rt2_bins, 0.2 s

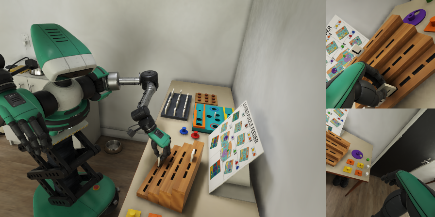R 438 -348 366, 0 0 -100, 100 0 0, 96, tips 15 -12 123, 21 106 124, 4 106 125, -13 107 122, -28 104 102. L 604 80 77, 1 11 -99, -100 -6 -2, 3, tips 15 -37 124, 23 -56 124, 6 -54 125, -10 -43 56, -22 -42 51. Base. Camera 972 -601 755, -42 77 -48, 86 51 7

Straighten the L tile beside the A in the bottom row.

0 128 128 128 128 128 128 0 128 128 128 128 128 128 128 128 128 128 128 128 128 128 128 128 128 126 128 128 128 255 128 128 128 128 128 128 128 128 128 128 128 128 128 128 128 128 128 128
